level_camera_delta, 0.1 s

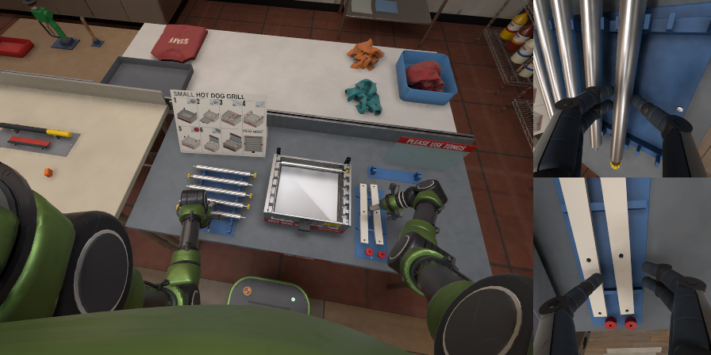R 468 956 332, 0 100 0, 99 0 -12, 53, tips 0 -36 145, 12 35 147, -12 35 147. L -234 980 348, 7 89 45, -15 46 -88, 23, tips 0 21 145, 12 -19 147, -12 -19 147. Base. Camera 1016, 0 88 47, 100 0 0

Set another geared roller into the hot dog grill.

R500500500t500500500i500500500m500500500 L500501500500500500482t500481491i500515494m500515494 B500500500
